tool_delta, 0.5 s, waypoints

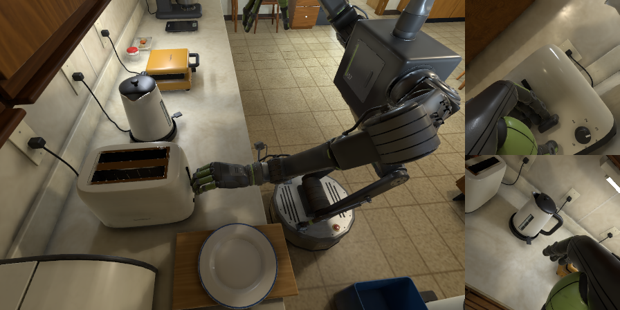R 103 263 714, 0 100 0, -99 0 -10, 96, tips 15 -12 123, 21 106 124, 4 106 125, -13 107 122, -28 104 102. L -86 554 354, -74 67 -8, 66 74 9, 30, tips 15 -25 124, 21 -69 126, 4 -70 125, -12 -69 121, -27 -71 109. Camera 636, 0 77 64, 100 -1 0

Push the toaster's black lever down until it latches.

R500501501500500500500 L500501501500500500499t500500500i499501500m500502501l500500500
